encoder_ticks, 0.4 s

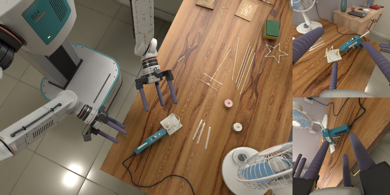R joints 122 63 20 144 -34 84 116, 543 -272 70, 91 -3 -41, -17 -93 -31, 64. L joints 130 -3 23 114 -48 59 -3, 648 -105 140, 64 -72 -27, -66 -69 28, 116. Torso joints 629. Camera 685 -339 977, -12 27 -96, 90 43 1
3439,2763,2274,3683,1656,3001,3370,64,3530,2018,2312,3340,1507,2720,2011,116,629

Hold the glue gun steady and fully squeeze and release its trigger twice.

done
